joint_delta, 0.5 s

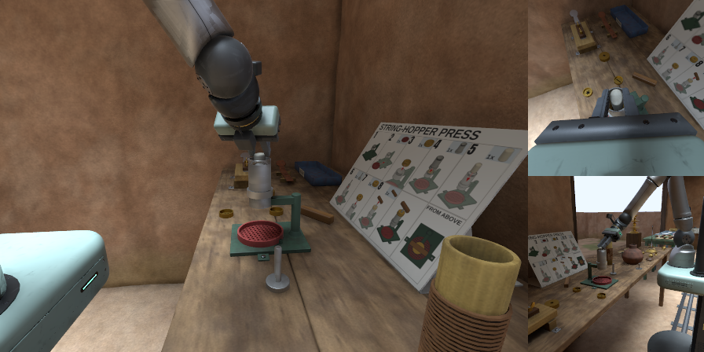R joints -23 9 -1 134 94 37 49, 419 294 976, 26 75 -61, 94 -33 0, 24. Torso joints 458. Base. Camera 382 -229 1052, 9 96 -25, 100 -9 -1

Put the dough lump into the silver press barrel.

R500500500500501500499518
